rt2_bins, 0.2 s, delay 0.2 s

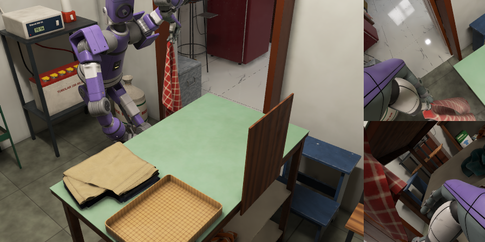R 339 22 550, 10 97 -21, 99 -11 0, 44, tips 14 17 124, 21 76 125, 4 76 125, -13 77 121. L 393 103 1136, 0 -31 -95, 0 -95 31, 0, tips 15 -45 124, 23 -53 126, 6 -48 126, -12 -47 122. Base. Camera 1591 -1178 1766, -56 63 -54, 75 66 -2

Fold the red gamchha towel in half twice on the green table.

0 129 131 127 128 128 128 137 128 128 128 128 128 128 128 128 128 128 128 128 128 128 128 128 128 128 255 128 128 128 128 128 128 128 128 128 128 128 128 128 128 128
